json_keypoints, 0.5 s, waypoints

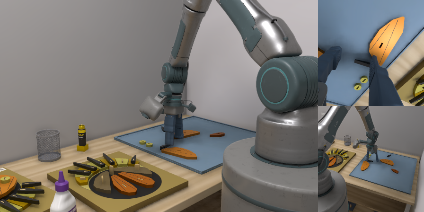R 532 38 36, -6 10 -99, -57 81 11, 72. Base. Camera -544 663 472, 86 -46 -24, -47 -88 0
{"arm": {"points": [539.3, 26.3, 155.7, 558.6, 0.6, 31.2, 506.1, 75.3, 41.6]}, "base": [0.0, 0.0, 0.000]}

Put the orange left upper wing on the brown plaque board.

{"arm": {"points": [509.0, 42.2, 161.9, 525.4, 16.5, 38.0, 482.0, 91.1, 47.2]}, "base": [0.1, 0.0, 0.000]}
